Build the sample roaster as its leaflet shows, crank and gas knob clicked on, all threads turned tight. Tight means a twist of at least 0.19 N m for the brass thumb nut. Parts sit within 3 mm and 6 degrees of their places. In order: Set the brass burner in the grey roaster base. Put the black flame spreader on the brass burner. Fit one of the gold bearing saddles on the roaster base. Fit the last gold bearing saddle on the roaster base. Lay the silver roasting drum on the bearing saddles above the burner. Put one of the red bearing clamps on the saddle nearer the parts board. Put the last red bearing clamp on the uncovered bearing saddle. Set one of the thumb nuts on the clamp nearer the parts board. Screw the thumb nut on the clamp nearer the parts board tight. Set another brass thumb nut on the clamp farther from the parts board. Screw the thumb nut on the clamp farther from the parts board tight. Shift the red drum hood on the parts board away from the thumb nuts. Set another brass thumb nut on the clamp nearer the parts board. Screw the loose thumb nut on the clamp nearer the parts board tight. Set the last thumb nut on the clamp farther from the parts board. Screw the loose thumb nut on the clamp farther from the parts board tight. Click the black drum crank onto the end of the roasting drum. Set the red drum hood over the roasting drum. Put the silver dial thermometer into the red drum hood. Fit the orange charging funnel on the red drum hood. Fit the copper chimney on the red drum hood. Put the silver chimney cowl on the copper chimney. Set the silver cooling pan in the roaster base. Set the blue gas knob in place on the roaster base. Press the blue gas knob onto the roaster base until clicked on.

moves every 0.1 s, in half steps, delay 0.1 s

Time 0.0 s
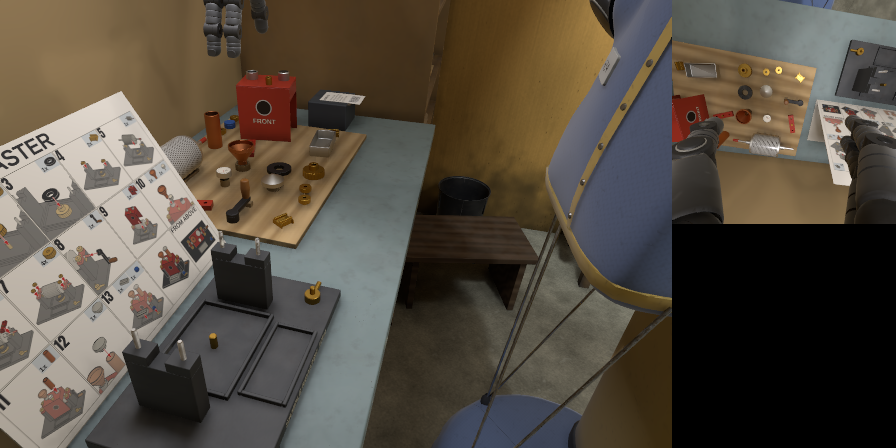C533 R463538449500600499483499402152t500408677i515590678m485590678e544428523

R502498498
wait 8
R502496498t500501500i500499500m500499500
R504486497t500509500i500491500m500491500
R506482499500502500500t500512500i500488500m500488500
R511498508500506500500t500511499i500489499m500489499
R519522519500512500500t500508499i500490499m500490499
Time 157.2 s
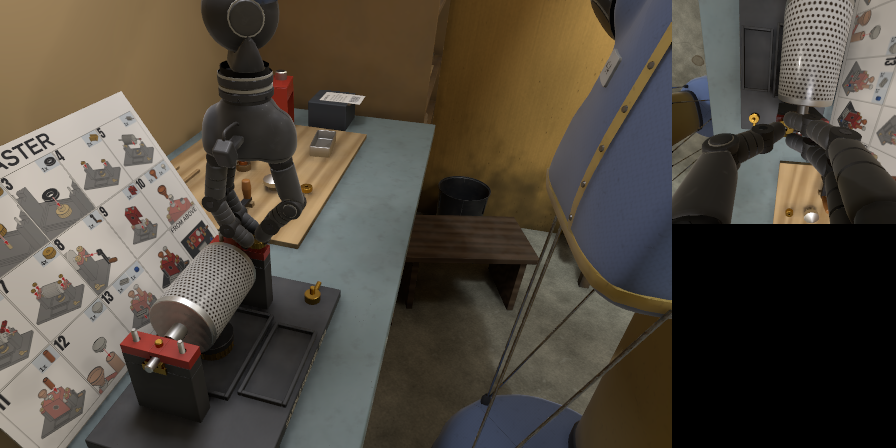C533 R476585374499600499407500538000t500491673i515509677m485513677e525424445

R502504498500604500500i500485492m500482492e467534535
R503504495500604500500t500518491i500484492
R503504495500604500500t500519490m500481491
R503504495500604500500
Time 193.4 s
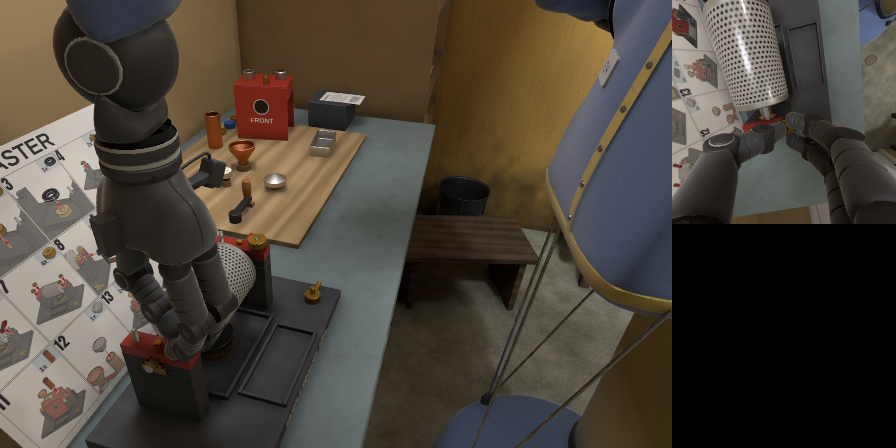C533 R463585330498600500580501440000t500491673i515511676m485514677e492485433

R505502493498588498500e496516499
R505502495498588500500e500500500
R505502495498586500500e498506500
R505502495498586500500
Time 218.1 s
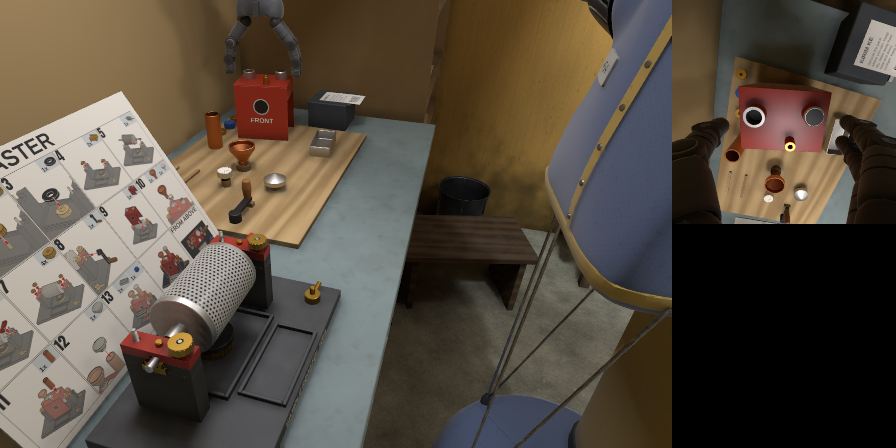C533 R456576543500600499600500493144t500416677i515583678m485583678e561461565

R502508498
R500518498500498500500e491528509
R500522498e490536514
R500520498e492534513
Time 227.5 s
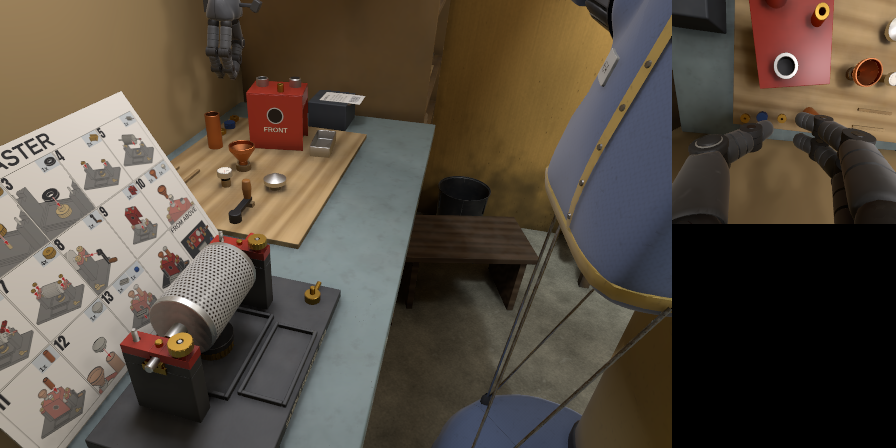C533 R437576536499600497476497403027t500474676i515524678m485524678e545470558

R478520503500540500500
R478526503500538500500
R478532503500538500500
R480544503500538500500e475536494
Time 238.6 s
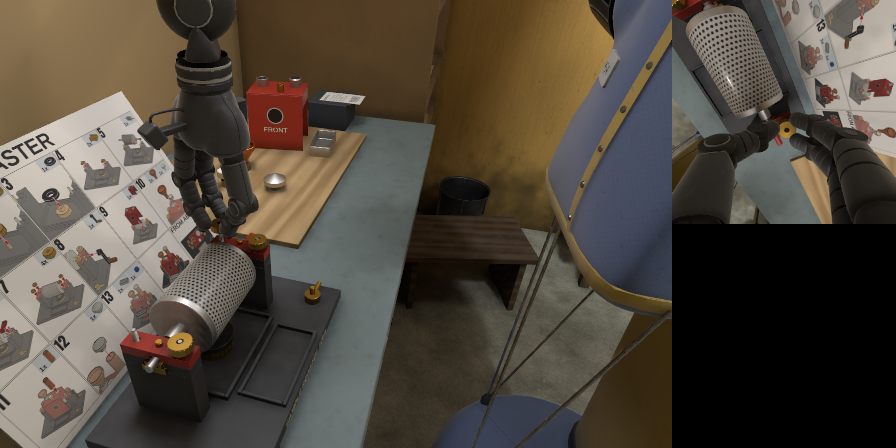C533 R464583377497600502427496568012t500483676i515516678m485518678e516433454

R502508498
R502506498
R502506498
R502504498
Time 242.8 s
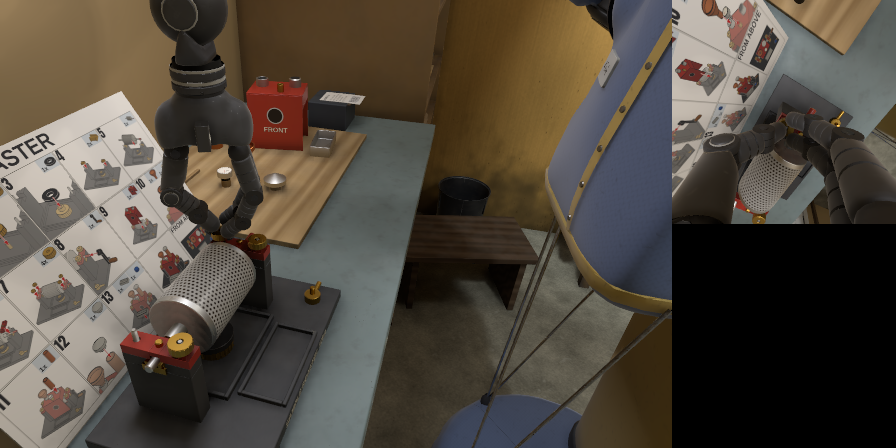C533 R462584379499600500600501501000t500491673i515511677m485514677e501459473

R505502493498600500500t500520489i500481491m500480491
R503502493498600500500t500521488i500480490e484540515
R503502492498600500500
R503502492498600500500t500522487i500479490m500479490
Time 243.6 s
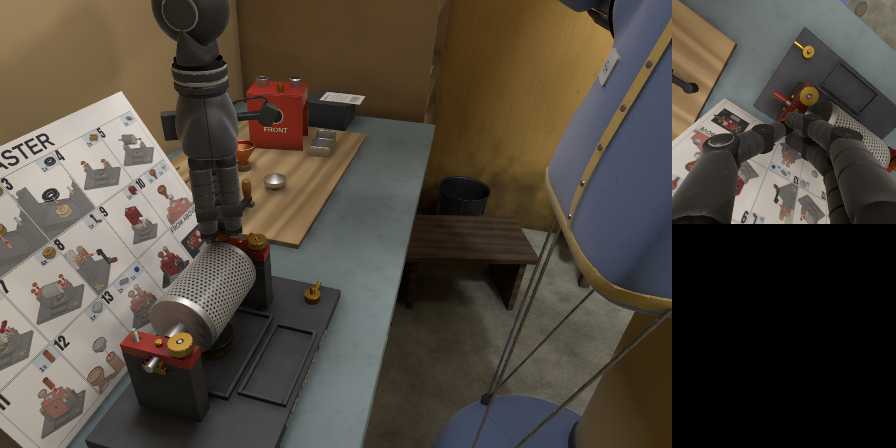C533 R463585379500600500519500402000t500491674i515510677m485513677e496472478

R503502493498600500500e489536510
R503502493498596500500
R503502493498590502500e495518505
R503502493498590502500e502494500
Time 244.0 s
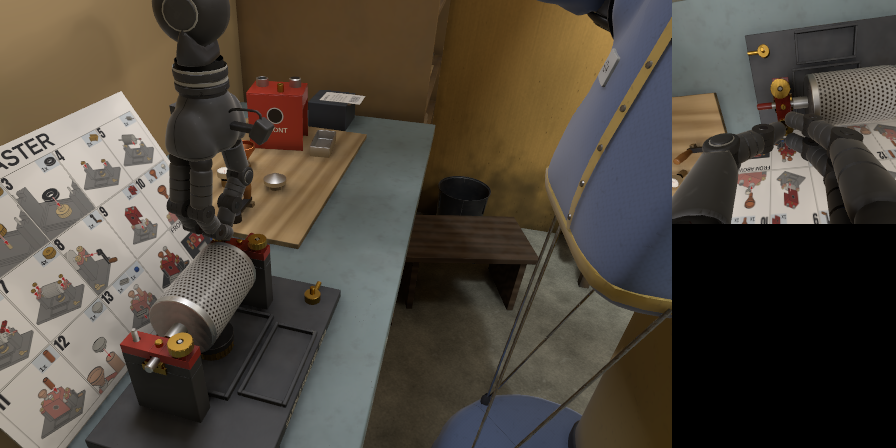C533 R463585379500600500449500414000t500491674i515510677m485513677e494478480

R503502493498594500500e500500500
R503502493498588500500
R503502493500556502500
hold
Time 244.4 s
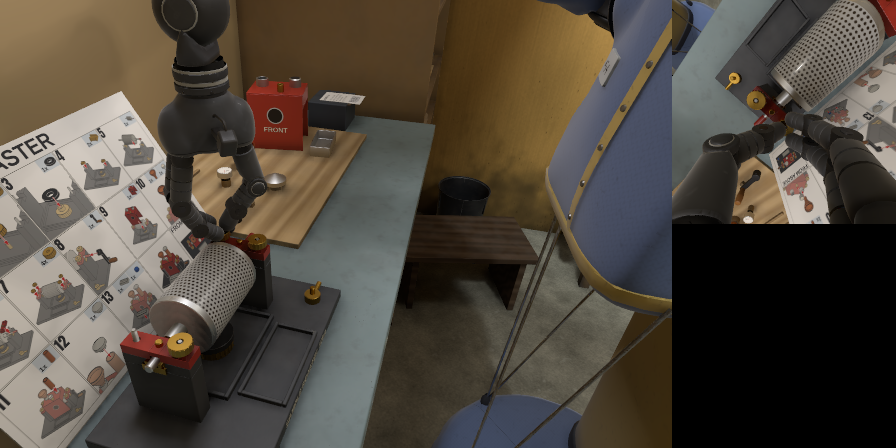C533 R463585379500600500408500461000t500491674i515510677m485513677e494478480

hold
R503502495498500500500
R503496495t500520489i500482491m500482491e504490501
R503490495500494500500t500506496i500494496m500493496e511466492
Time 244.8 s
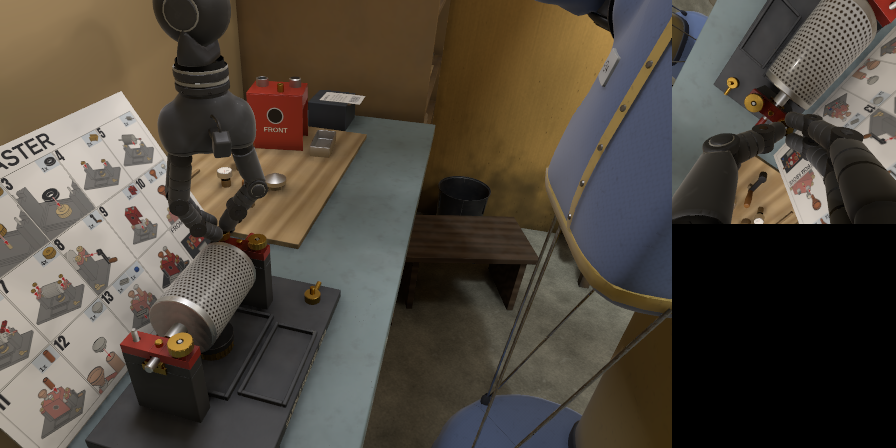C533 R463585379500600499407499464000t500491673i515511677m485513677e494479480

R503488495500466500500t500492502i500506500m500504500e514452488
R503486495500434500500t500487503i500510501m500508501e515454490
R504488497500416500500t500486504i500512503m500509502e511466492
R500496500500408500500t500493502i500507502e509476493
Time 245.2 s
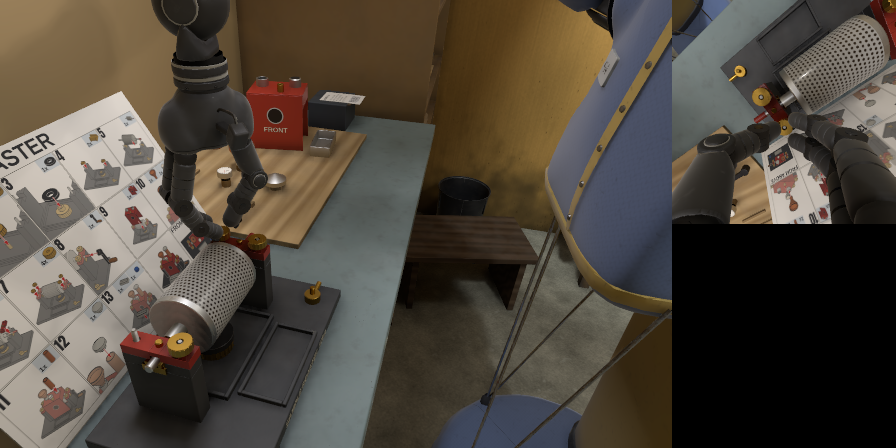C533 R464583378500600500424500436013t500482676i515517677m485518677e497470478

R498498500500404500500i500502500m500502500
R498498500500402500500e511472490
R500498500500402500500m500499500
R502498498500402500500e512470486
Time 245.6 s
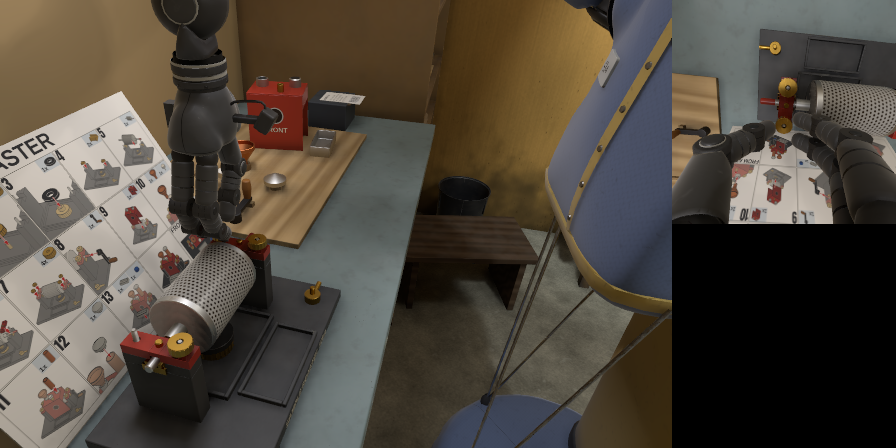C533 R463583379499600500485500401021t500477677i515521678m485521678e499464476

R500498498500402500500
R497496496500404500500
R500498498500410500500e504488489
R501498496500412500500
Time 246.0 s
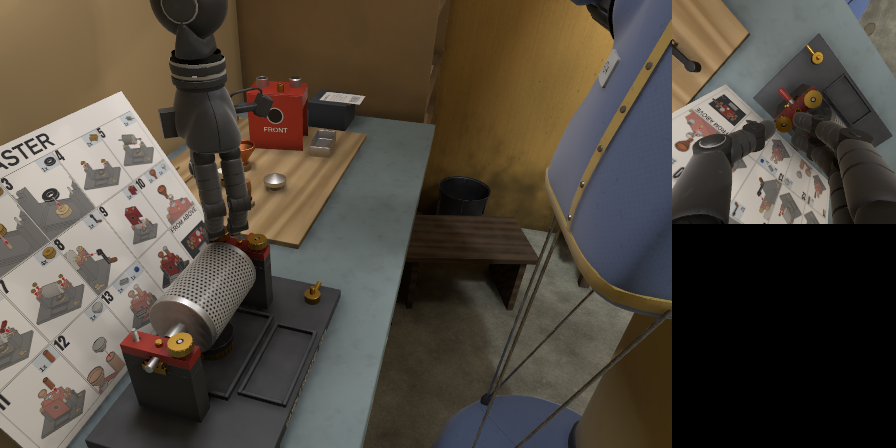C533 R463583378500600499561500421021t500477677i515521678m485521678e503456473

R502498498502408500500
R501498496500402500500
R499498496500402500500e515468478
R501498496500402500500
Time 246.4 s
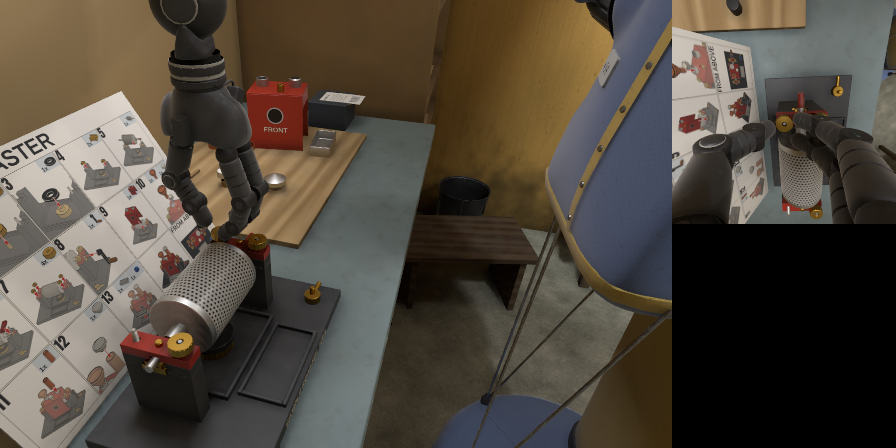C533 R463583378500600500598500481021t500477677i515521678m485521678e505450469

R501496496500400500500
R502498498500398500500e518468473
R502496498500396500500
R504498497500396500500
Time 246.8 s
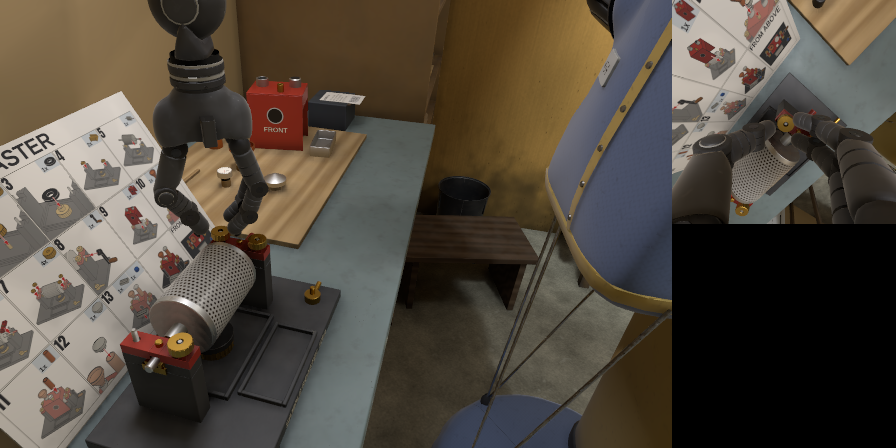C533 R463583378500600500589501546021t500477677i515521678m485521678e509444465

R504498497500398500500e521468467
R502498498500398500500
R503496495500396500500
R504498497500396500500e523470464
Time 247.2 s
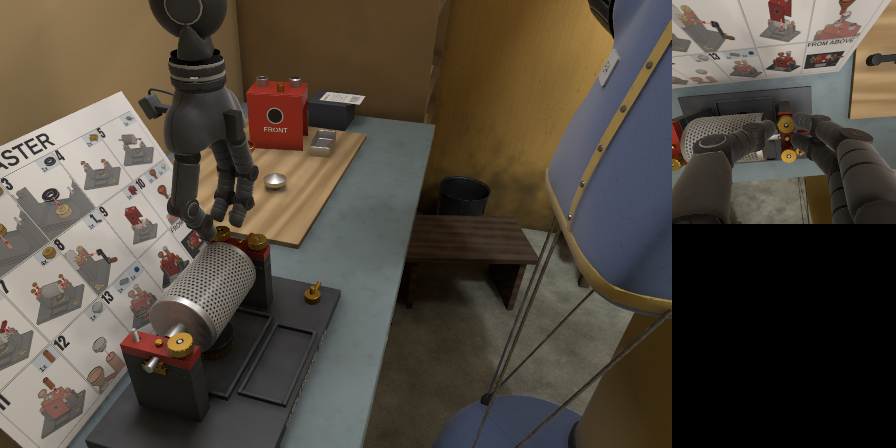C533 R463583377499600500531500595021t500477677i515521678m485521678e514436458

R502498500500398500500
R504496499500398500500
R504498499500396500500e524476460
R504504499500396500500
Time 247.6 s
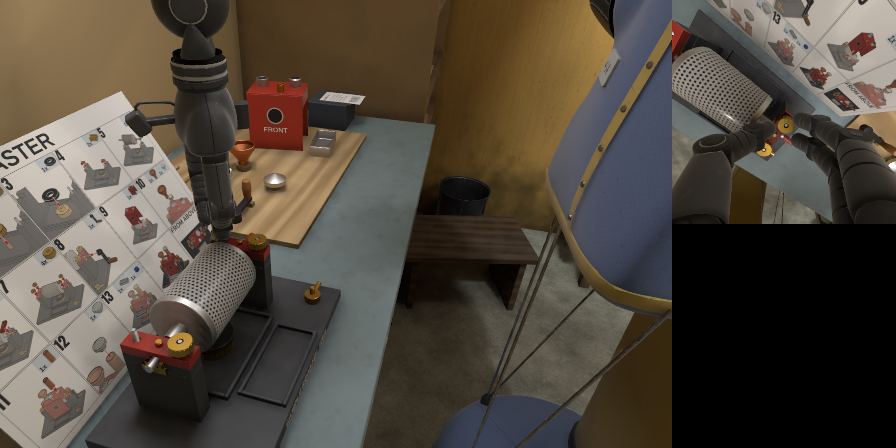C533 R463583377499600500456500590021t500477677i515521678m485521678e520429450

R502508500500414500500
R502510500500454500500e496504486
R502508498500486500500e486514504
hold
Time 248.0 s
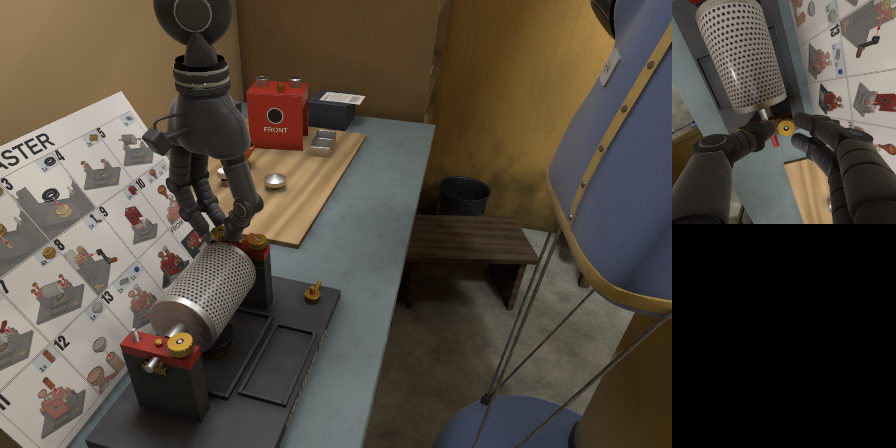C533 R464585377499600500418500557021t500477677i515521678m485521678e523426443

R502498500
hold
hold
hold
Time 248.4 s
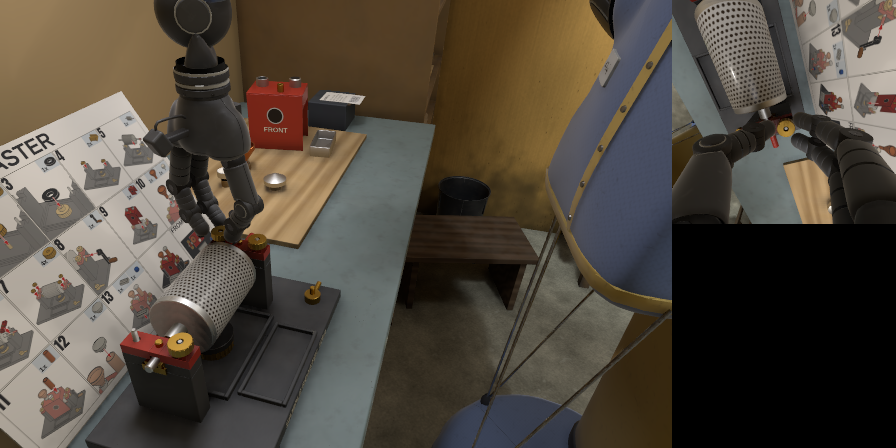C533 R464585378499600499418500557021t500477677i515521678m485521678e522427444

Rt500503500i500498501m500497500
Rt500506500i500496501m500495500
Rt500506500i500495500m500494500
Rt500506500i500494500m500499500
Rt500500499i500494499
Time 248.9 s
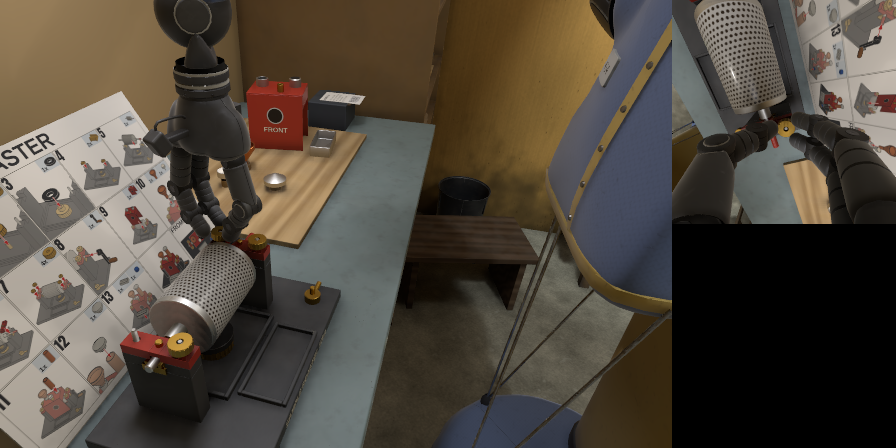C533 R464585378499600499418500557013t500482677i515517678m485518679e522427444

Ri500494500
Ri500494499
Ri500494499
Rt500504499i500496499m500496499
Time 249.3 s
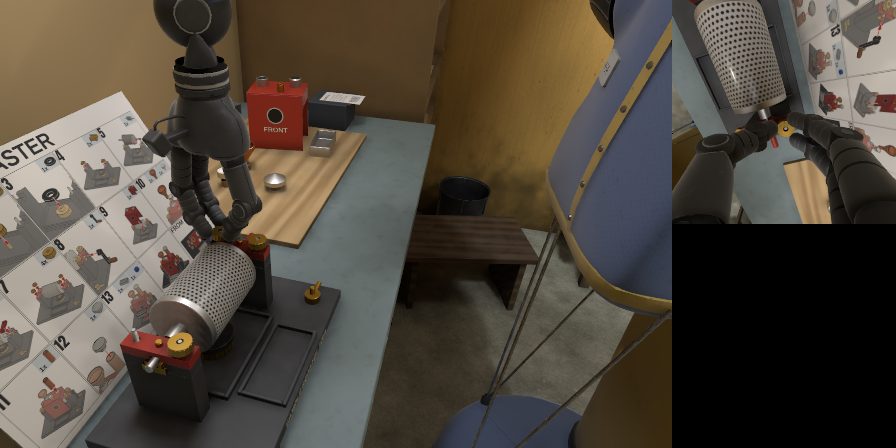C533 R464585378499600499418500557012t500481677i515512679m485518679e522427444

Rt500506498i500495498m500495498
R504500497500502500500m500495498
R502500498500532500500i500494497e469532537
R502498498500572500500
R500500498500596500500i500496498
R501500496500602500500i500498500m500495499
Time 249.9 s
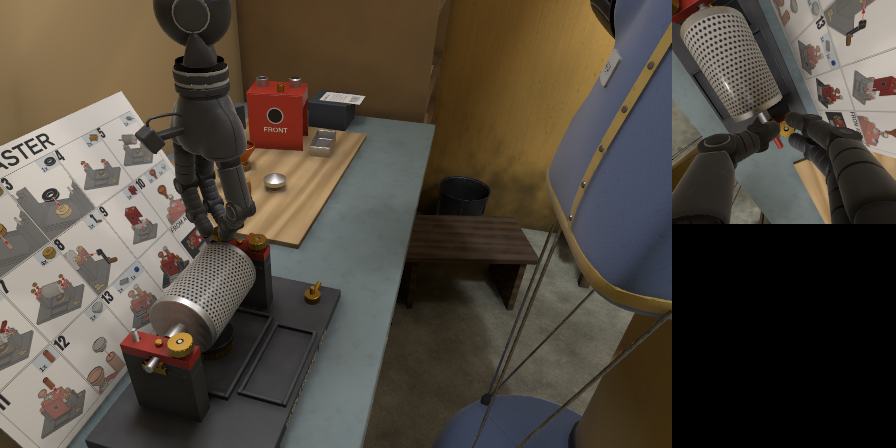C533 R463585377499600499435500576007t500484676i515510677m485517678e518431451

R503500495500604500500i500498500m500496499
R504502497500606500500
R504502497500606500500
R503502495500604500500
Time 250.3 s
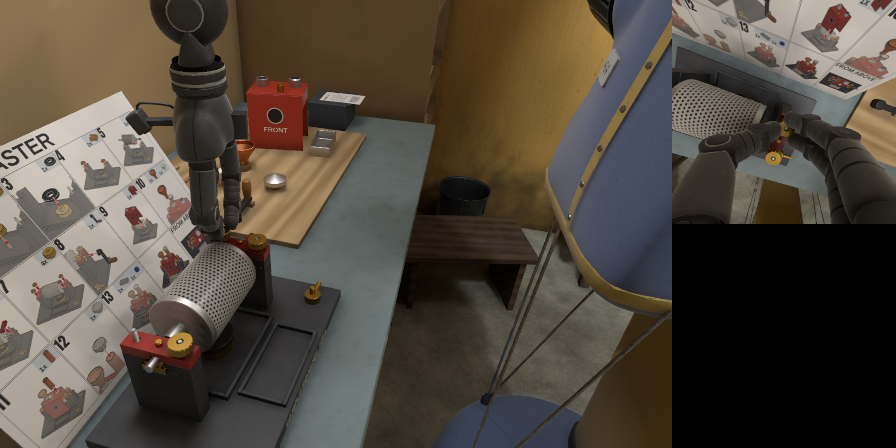C533 R463585378499600500507500600004t500485675i515509677m485516678e512438459

R505502495500604500500e474544526
R505502495498604500500
R505502493498604500500e474544526
R503502493498604498500
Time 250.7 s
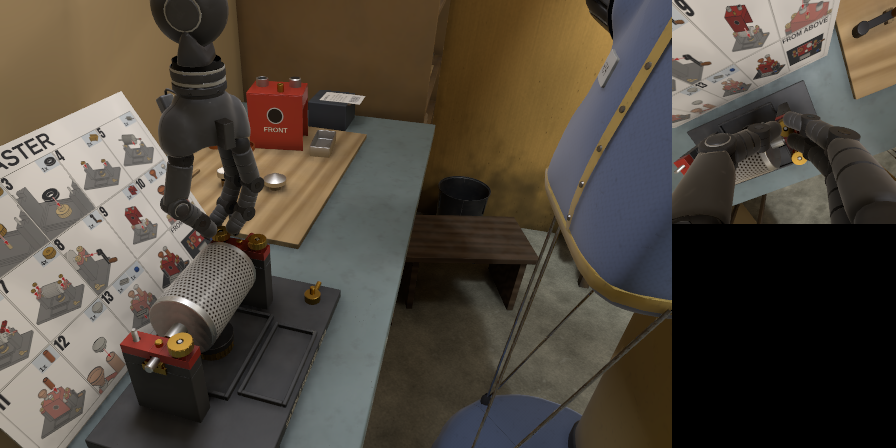C533 R462585378499600500575501567004t500485675i515508677m485515677e507447466

R503502492500604498500t500503499i500498499m500496499
R503502492500602500500t500504499e479544519
R503502492498600502500i500497499m500495499e483540519
R503502492498596502500t500505498e486532516
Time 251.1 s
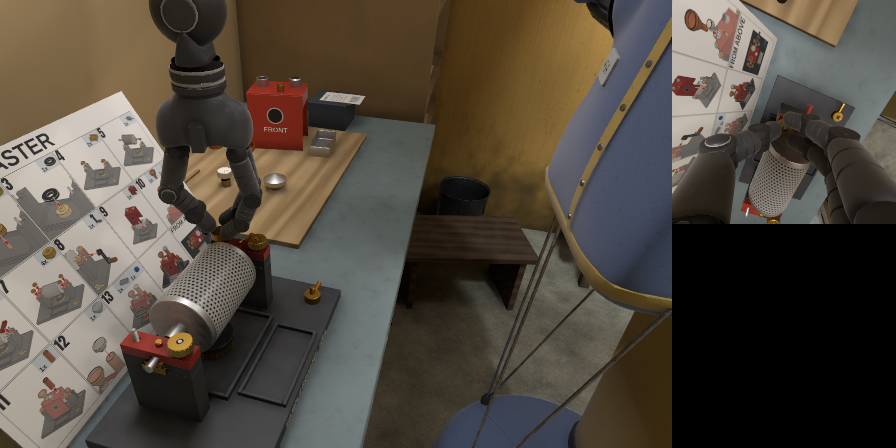C533 R463585379500600500600500496003t500486675i515508677m485515677e503455471

R501502492498592500500t500505498i500496498m500494498e489524510
R501502492498590500500t500506498i500496498e488528512
R501502492498594500500t500506498i500495498m500494498e484538516
R499504494498598500500t500506498m500494498e484540516
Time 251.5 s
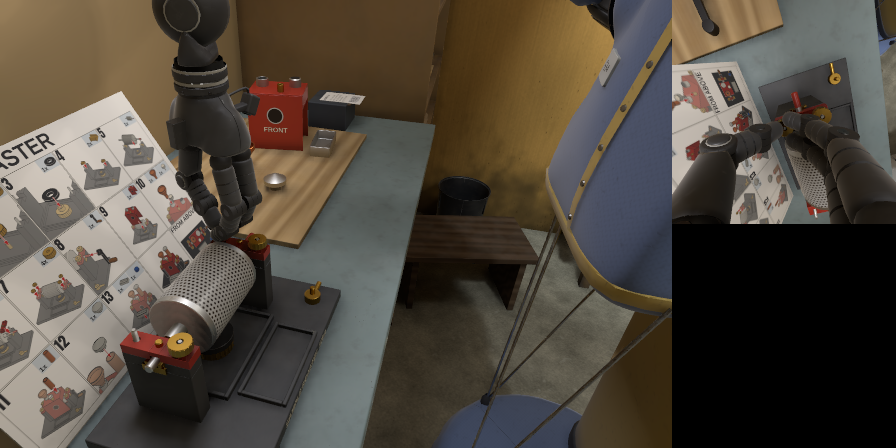C533 R463585379499600500574501433000t500488674i515507677m485513677e501459474

R499504494498600502500
R501504496498600502500t500506497i500494497m500493497
R501504496498600500500e484544514
R501504496498600500500t500508497i500493497m500492497
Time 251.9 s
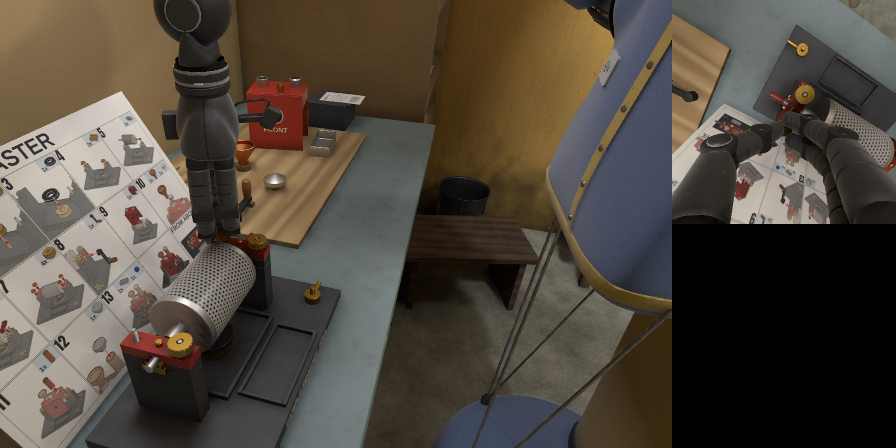C533 R463585379499600500510500401000t500488674i515507677m485512677e498467477

R501504496500600500500e487538510
R503504495500600500500t500510496i500492496m500491496
R503504495500600502500
R505504495500600502500t500511495i500490495e489534508
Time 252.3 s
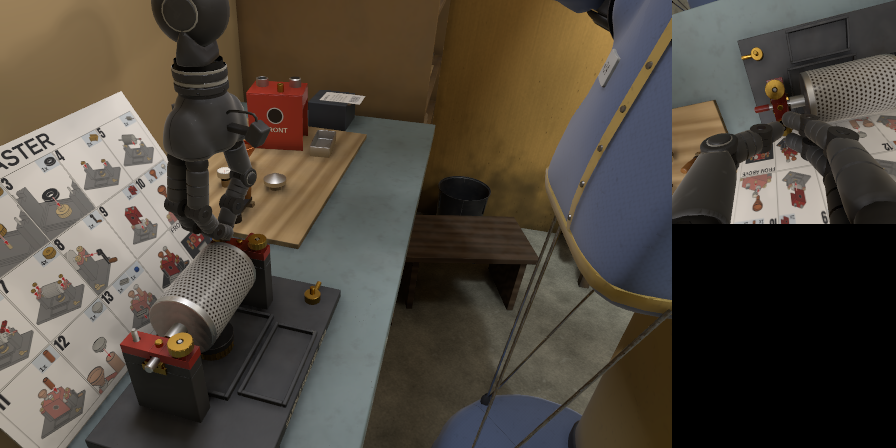C533 R463585378500600500440500420000t500489674i515507677m485513677e496474479

R505504495498582500500m500489495
R505504495498544500500
Rt500512494i500488494m500488494
hold
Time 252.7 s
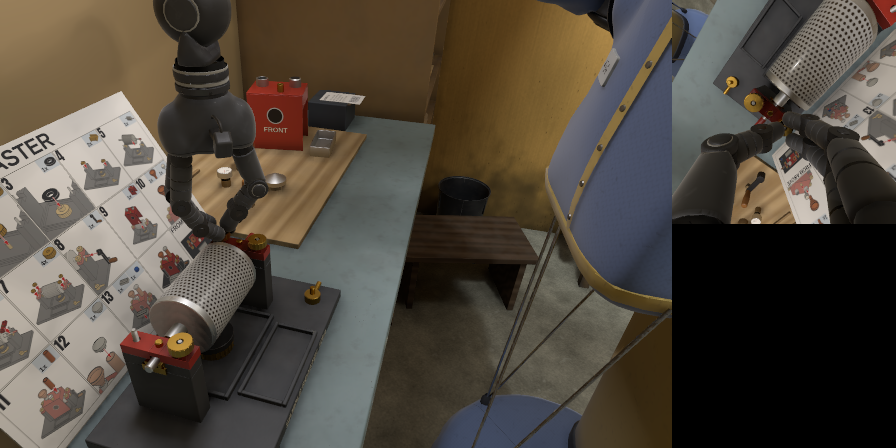C533 R463585378499600500407499464000t500489674i515507677m485513677e494479480

Rt500513494i500487494m500486494
R503500495t500512495i500489495m500487495e500500498
R503494495t500503498i500498497m500495497e505484495
R504490497500486500500t500493502i500509500m500504500e513460490
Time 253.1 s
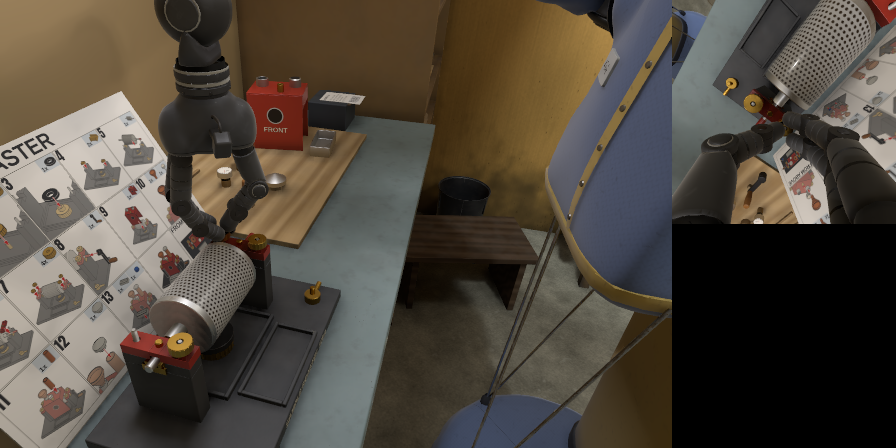C533 R463585378499600500407499464000t500490674i515507677m485513677e494478480

R504486497500452500500t500488503i500513501m500507501e515452490
R502488498500426500500t500488503i500513502m500508501e513462490
R500496500502412498500t500494501m500505501e509474491
R498498500502406498500
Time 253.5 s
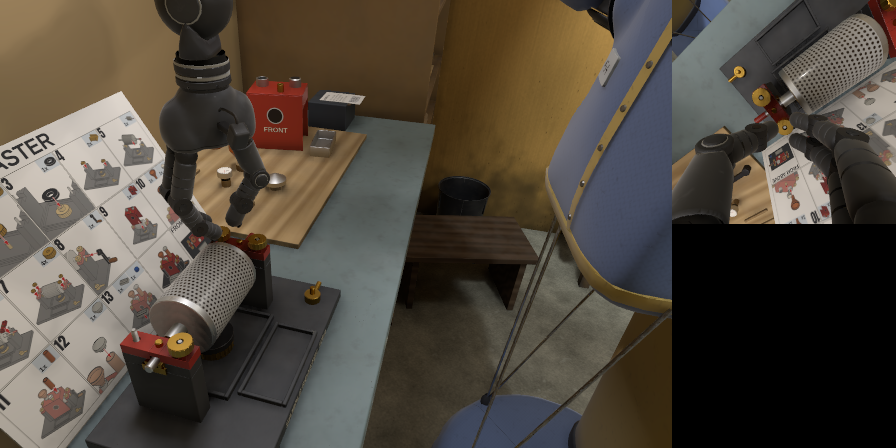C533 R464583378499600500422499437016t500480676i515518677m485519678e497469478

R498496500500402500500e511472492
R500498498500402500500
R502496500500402500500e512468488
R500498498500402500500
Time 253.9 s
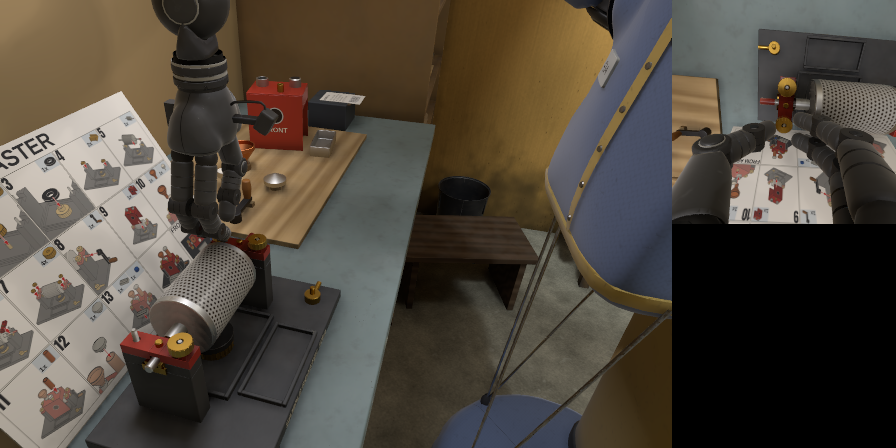C533 R463583378499600500492500400021t500478676i515521678m485521678e501461475

R498498498500402500500
R500500498500406498500
R501498496500412500500
R499498496500410500500
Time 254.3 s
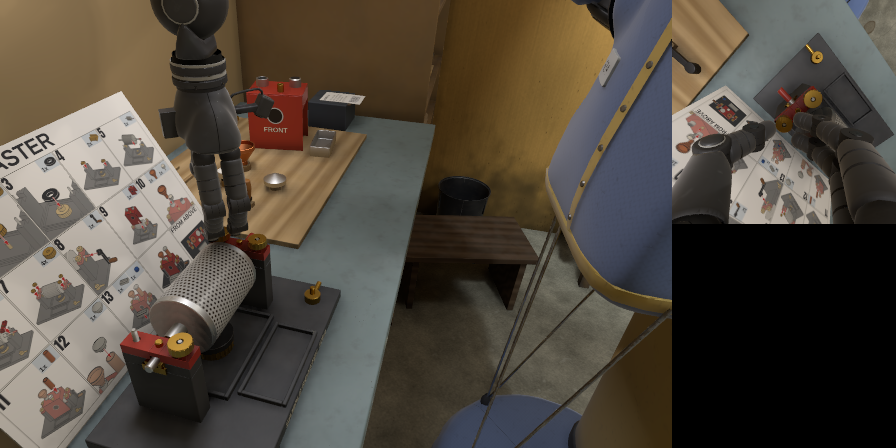C533 R463583378500600499553500415021t500478676i515521678m485521678e502456473

R501496496500406500500
R500496498502402500500
R502498498500402500500e517468475
R501498496500402500500
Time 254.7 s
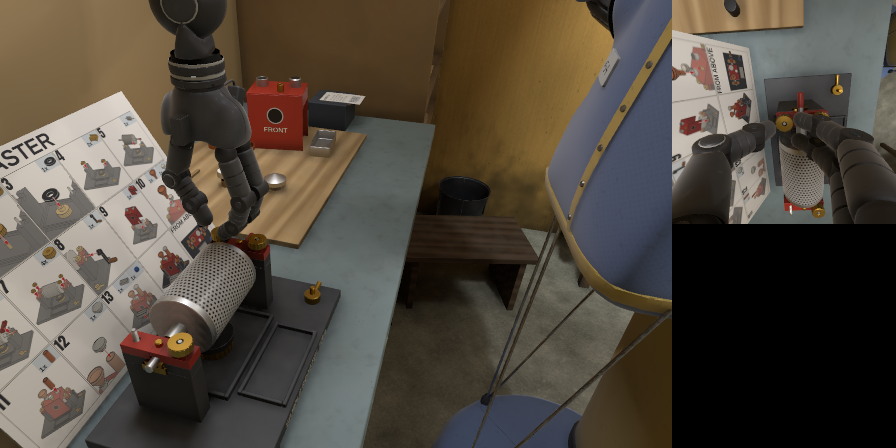C533 R463583378500600500598500479021t500478676i515521678m485521678e506448468

R501496496500398500500
R501496496500396500500e518468473
R502498498500398500500
R503498495500398500500e522468469
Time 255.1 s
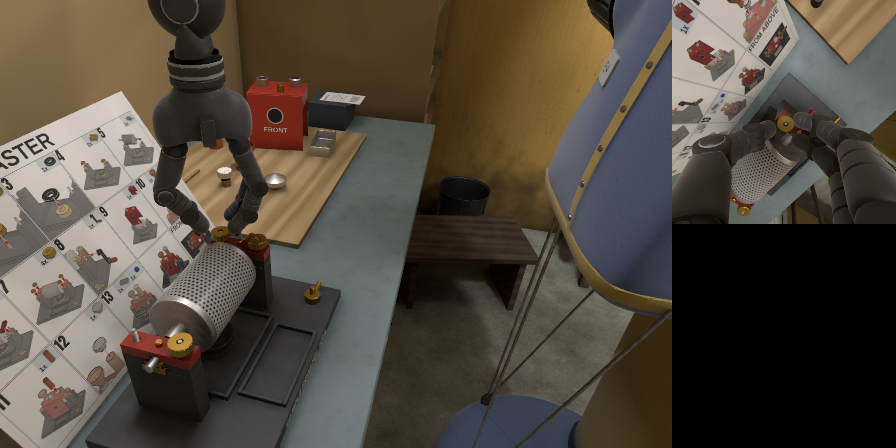C533 R463583378499600500585501553021t500478676i515521678m485521678e511441462

R503498495500396500500
R504498497500396500500
R504498499500398500500e523470464
R504498499500398500500
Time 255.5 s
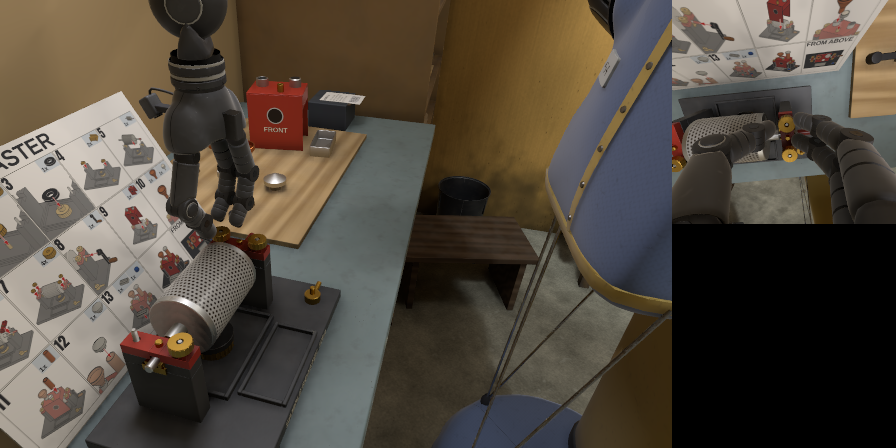C533 R463583377499600500524500597021t500478676i515521678m485521678e517433455

R504496497500396500500
R502496498500396500500e524474460
R502502500500398498500
R504508499500398500500
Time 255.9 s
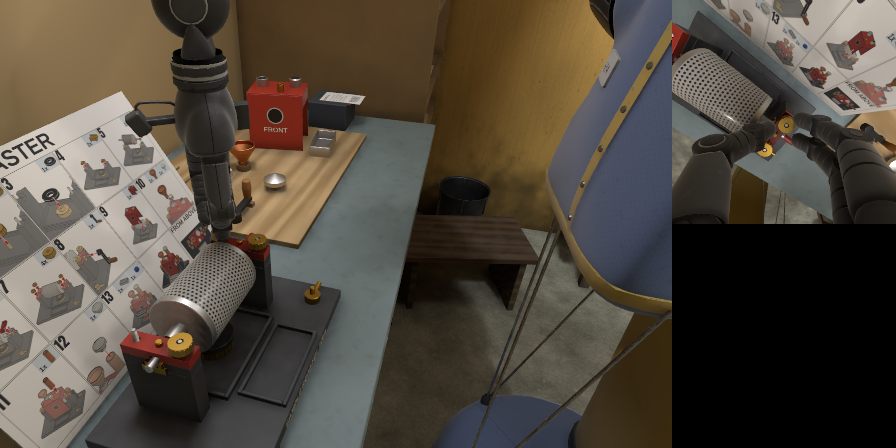C533 R463583377499600500457500590021t500478676i515521678m485521678e521428448

R502510502500428500500
R502508500500470500500e493508495
R502506500500494500500e485514508
hold
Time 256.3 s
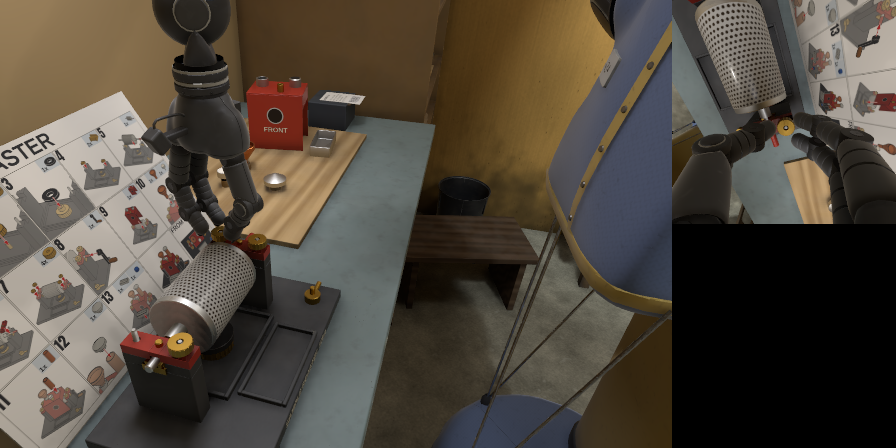C533 R464585377499600500418500557021t500478676i515521678m485521678e524426443

hold
hold
hold
Rt500501500i500499500m500499500
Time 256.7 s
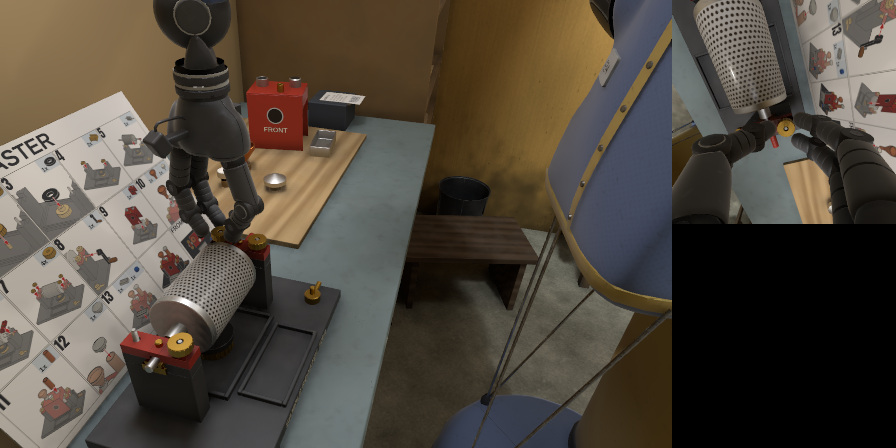C533 R464586378499600499418500557021t500478676i515521678m485521678e523426443

Rt500504500i500496500m500495500
hold
R502498498t500504500i500496500m500495500
Rt500504500i500496500m500499500
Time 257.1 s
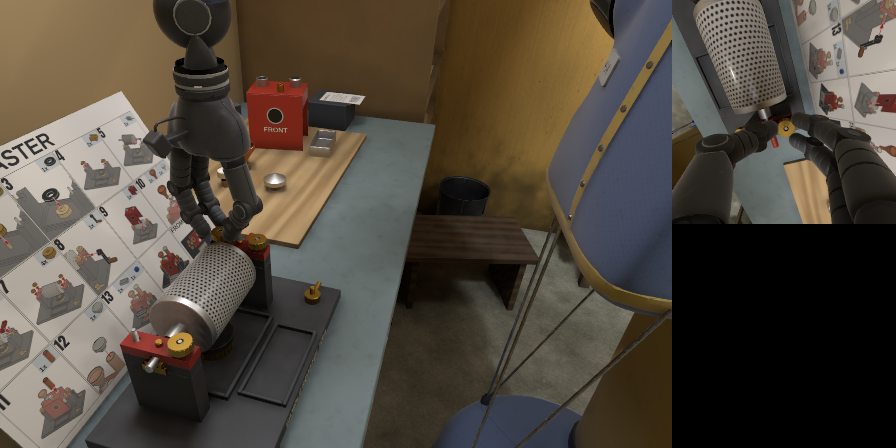C533 R464586378499600500418500557014t500481676i515518678m485518678e523426443

Rt500499500i500496500
Ri500496500
Rt500505498i500497499m500495498
hold
R501498496500530500500e471530537
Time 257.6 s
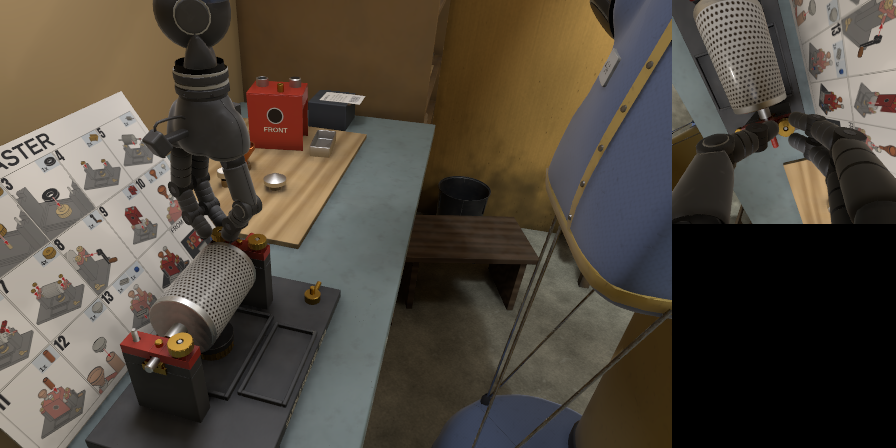C533 R464585378499600500418500557010t500483676i515515678m485516678e523426443

R501498496500572500500i500497499
R500500498500598500500m500496499
R500500498500604500500
R501500496500604502500
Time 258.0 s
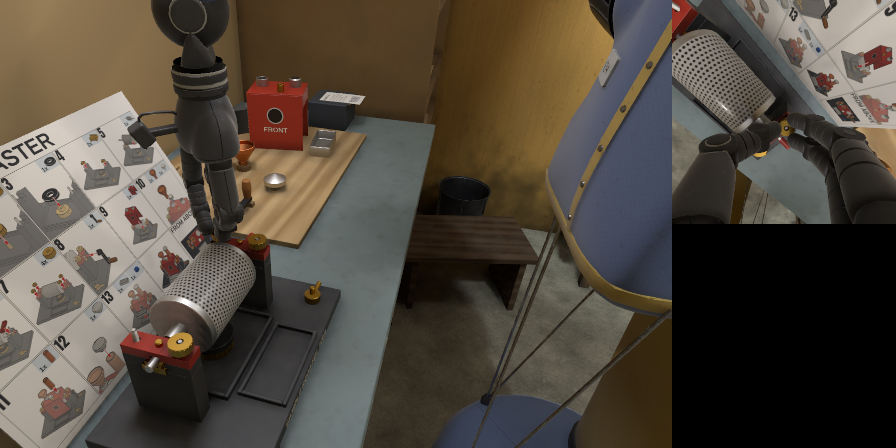C533 R463585377500600499468501595006t500485675i515513677m485515677e516434455

R501502496500606502500
R501502496500606500500
R502502498500604500500e472542528
R502502498500604500500
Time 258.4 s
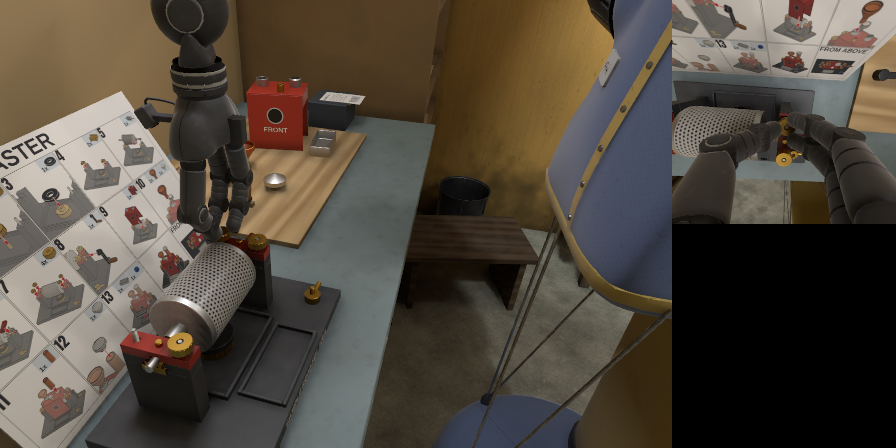C533 R463585378499600499544501590006t500486675i515513677m485515677e510442462

R502502498500604500500
R502502498500604500500e475544524
R503502495500604500500
R503502495500604500500
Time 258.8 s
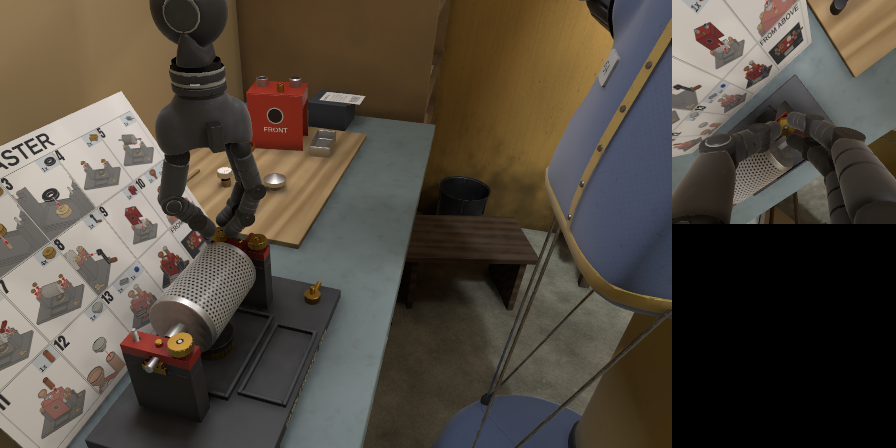C533 R462585378499600500590501543005t500486675i515513677m485514677e506448467

R503502495500604500500t500502500e477544520
R503502495500600500500
R503502495500596500500t500503499m500498499e482538517
R504502497500592500500t500504498i500498499e491522509
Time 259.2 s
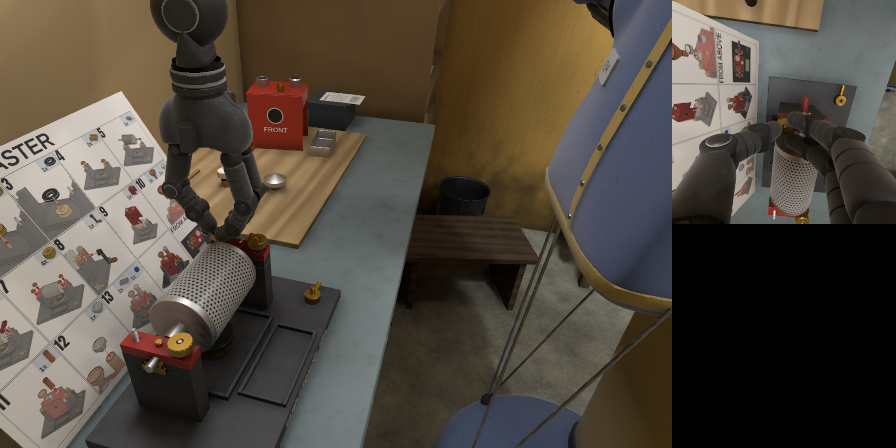C533 R463585378499600500595501469005t500485676i515513677m485513677e502456472

R504502497500590500500
R503502495500594500500t500505498i500497498m500497499e486532512
R504504497500598500500t500505499i500497499
R504504497500600500500t500506498i500496499m500497499
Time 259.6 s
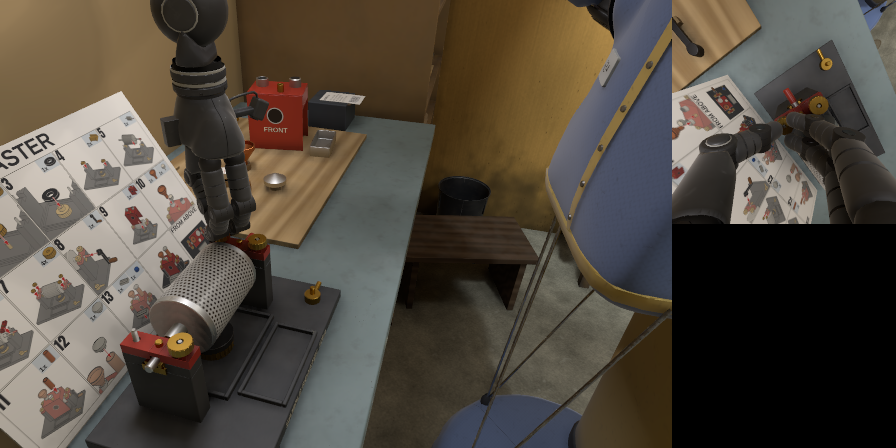C533 R463585379499600500553500415002t500487674i515512677m485511676e500461474

R506504497500600500500t500506498m500496499e486540514
R505504495500600500500t500505498i500496498
R505504495500600500500t500506498i500495498m500495498
R505504495500600500500t500507497m500495498e487536510
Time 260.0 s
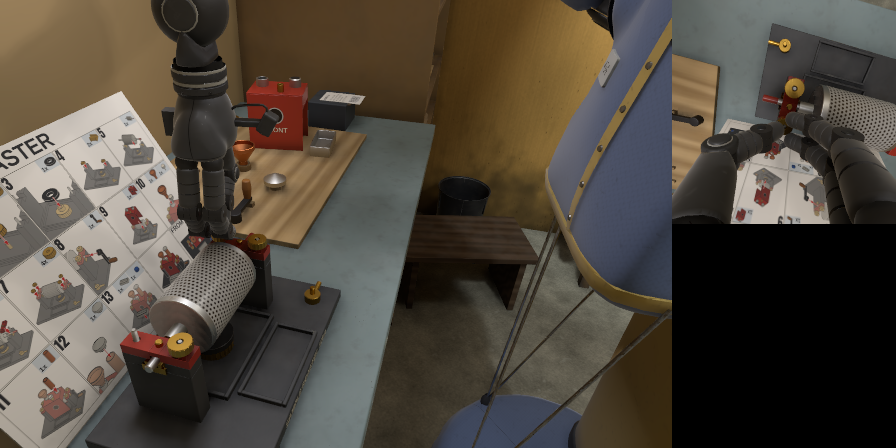C533 R463585379499600500482500402000t500489674i515511677m485511676e498468477

R507504495500600502500t500508497i500495498m500494498
R507504493500600502500i500494497
R507504493498600500500t500509496i500493497m500493497e489536510
R507504493498580500500t500509496m500492497
